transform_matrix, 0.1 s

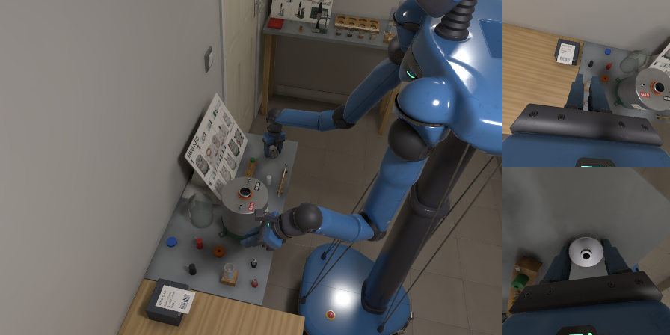R 496 -336 15, 0 0 -100, -77 -64 0, 57. L 452 390 362, 71 1 -71, 2 -100 0, 15. Base. Camera 316 1017 1355, 14 -67 -73, -97 -23 2
right matrix: 0.637 -0.771 -0.004 0.496 -0.771 -0.637 0.000 -0.336 -0.003 0.003 -1.000 0.015; gripper: 0.057
left matrix: 0.707 0.016 0.707 0.452 0.010 -1.000 0.013 0.390 0.707 -0.002 -0.707 0.362; gripper: 0.015
base: 0.000 0.000 0.000

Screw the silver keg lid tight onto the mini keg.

right matrix: 0.646 -0.763 0.025 0.496 -0.763 -0.647 0.002 -0.329 0.014 -0.020 -1.000 0.031; gripper: 0.047
